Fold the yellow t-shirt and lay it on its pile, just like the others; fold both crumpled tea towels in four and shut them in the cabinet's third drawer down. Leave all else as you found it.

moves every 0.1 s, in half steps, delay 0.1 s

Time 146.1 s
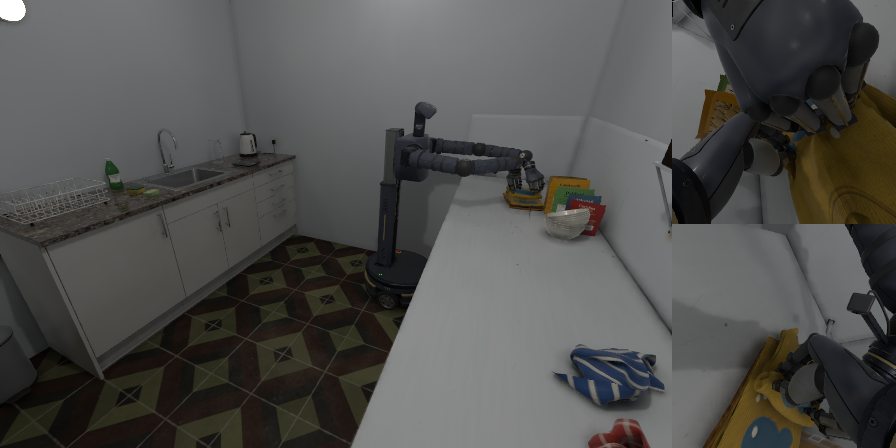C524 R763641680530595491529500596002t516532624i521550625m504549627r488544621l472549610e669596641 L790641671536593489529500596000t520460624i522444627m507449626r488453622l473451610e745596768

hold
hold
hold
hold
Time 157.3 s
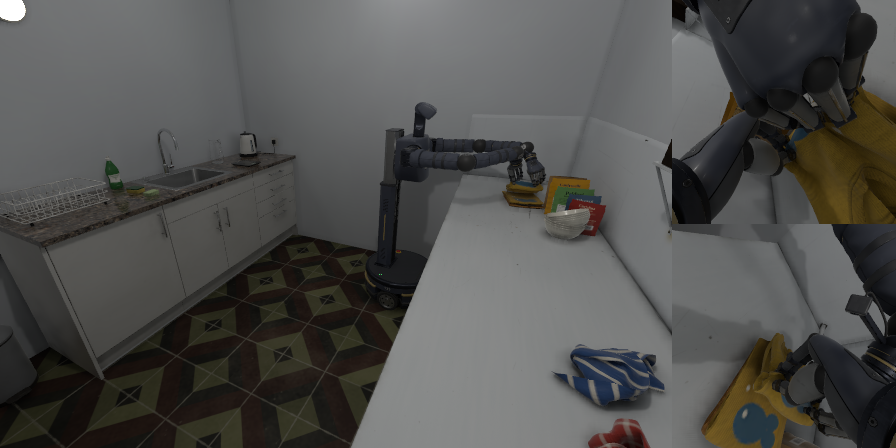C524 R764629683530595491529500596002t516532624i521549625m504549627r488544621l472549610e670590642 L791630674536593489530500596000t521460624i522444627m507449626r488453622l473451610e745591770

R493514486 L497512488
R495518487 L496516489
R496516489 L494516489
R496514489 L494516489499500497500
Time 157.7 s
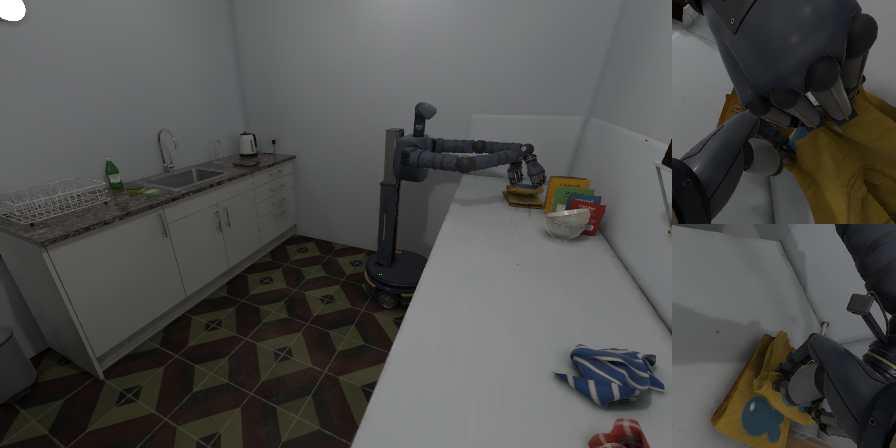C524 R763632680530595491529500596002t516532624i521549625m504549627r488544621l472549610e669591641 L790632672536593489529500596000t521460624i522444627m507449626r488453622l473451610e745592768

R494516489 L494516489
R494516489 L496516489
R494516489 L496516489
R495516487 L495516487499500497500
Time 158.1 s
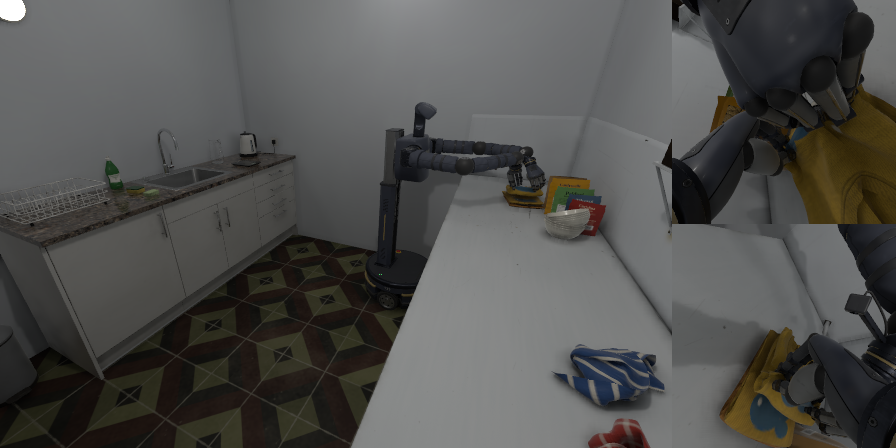C524 R762636677530595491529500596002t516532624i521549625m504549627r488544621l472549610e667594639 L789636669537592488530500596000t521460624i522444627m507449626r488453622l473451610e744594766

R494516489 L495516487
R494516489e494500493 L494516489
R494516489e495504496 L496516489e497500492
R497516488e495508496 L496516489e496498489
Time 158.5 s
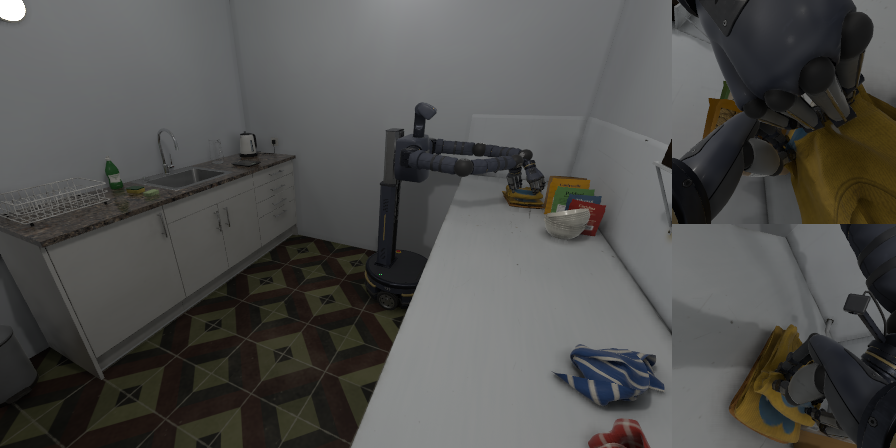C524 R761640675530595491529500596002t516532624i521549625m504549627r488544621l472549610e666595637 L788640666538592488529500596000t521460624i522444627m507449626r488453622l473451610e743596764

R496516489 L496512489499500497500e498504490
R497510492 L496512494
hold
hold
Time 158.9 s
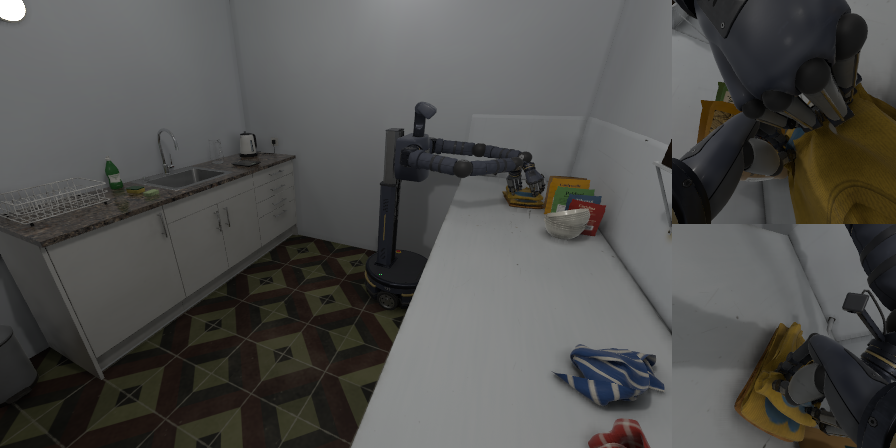C524 R760642673530595491529500596002t516532624i521549625m504549627r488544621l472549610e665596637 L787642665539591488529500596000t521460624i522444627m507449626r488453622l473451610e743597763

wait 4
Rt504539481l500501500 L501500503t500464480
R498498499t503530487i498486493m500494494r500505500l499505500 L502498505t498475488i498518492m498506496r499495500l498495500
R499498497t500510497i500504499m500508498r499513501l499515501 L502498505t496497498i499500498m499492499r500489500l498486501
R499498497t499494500i499516501m500517499r499521501l500523501 L501498507t494513501i498489499m498484500r499481500l499478501
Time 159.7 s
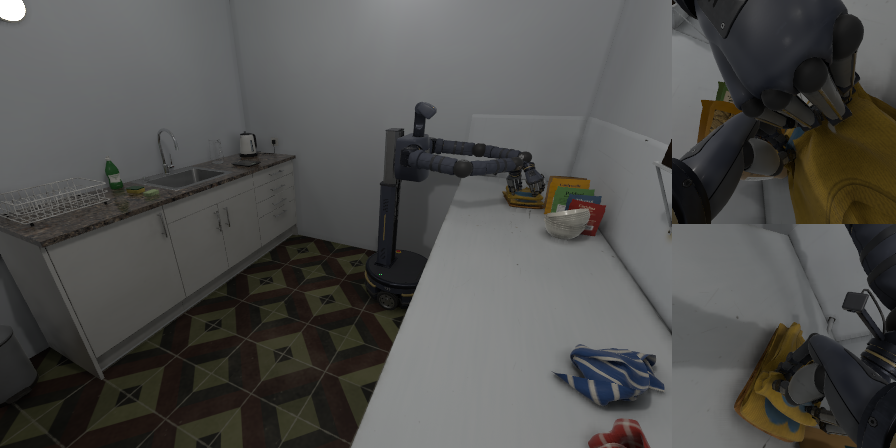C524 R760642673530595491529500596003t516533624i524550625m503551626r488547621l472551610e665596637 L788641665539591488529500596000t521460624i523444627m505449626r487451622l472448610e743596764

R499498497t499492500i496519500m501514499r500516501l501516500 L501498507t494516501i498487499m499487499r500486500l501484500
Rt499489501i497517499m501513500 L501498507t495518501i498488499m499488500r500491500l501493499
R499496497i499507499m500505500r501506500l501502499 L501496507t499508500i500495499m500495500r501495500l501498499
R499494497t500498500i500501500r500504500 L501494507t500502500i500500499
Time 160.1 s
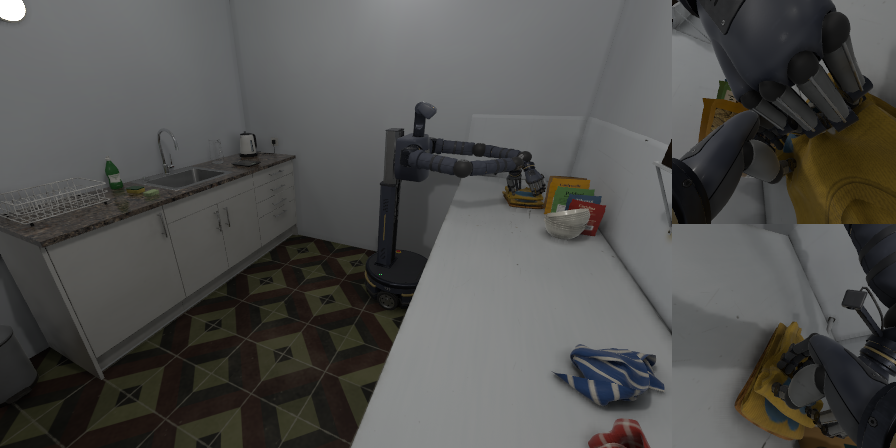C524 R760641673530595491529500596029t515525624i521570625m504568625r487565622l472570610e665596637 L788641667539591488529500596029t514475624i521430625m504432625r487434622l472431610e744596766

R496482498t500501500 L499484506t501498500
R494470499 L496472505i500501500r500499500
R494462499i500499500 L494464504
R492462499502504501500 L493462506502498501500
